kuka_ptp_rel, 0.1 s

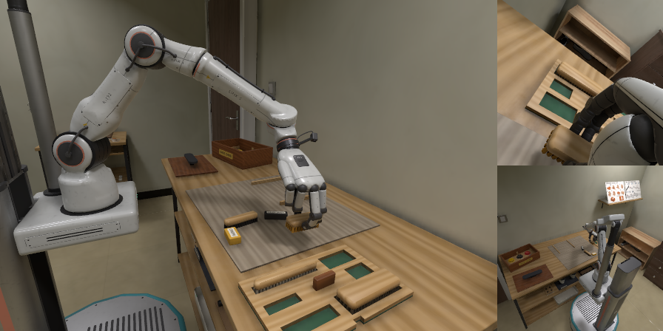R joints 22 32 90 -60 63 79, 617 -352 92, -1 2 -100, -6 -100 -2, 37, tips 21 36 176, 33 94 178, 9 95 178, -14 60 80, -31 60 73. Torso joints 478. Base. Camera 206 -870 440, 40 87 -29, 91 -41 1

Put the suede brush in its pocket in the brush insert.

PTP_REL {A1 1.88, A2 2.88, A3 -3.72, A4 0.90, A5 -1.39, A6 -2.66}
GRIP(22.0)
